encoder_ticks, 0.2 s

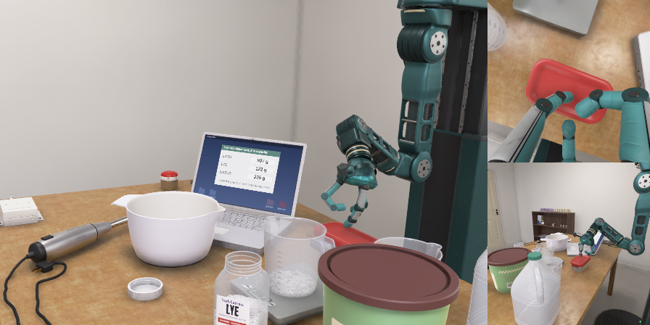R joints 0 -8 131 45 -96 110, 377 91 99, 27 10 -96, -14 -98 -14, 10, tips 0 0 152, 17 10 112, -17 10 112. Torso joints 665. Camera 1207 989 514, -49 -84 -22, -87 50 4
2053,1956,3540,2565,955,3296,10,0,0,152,17,10,112,-17,10,112,665

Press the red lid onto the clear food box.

2048,1937,3495,2561,1004,3252,10,0,0,152,17,10,112,-17,10,112,665
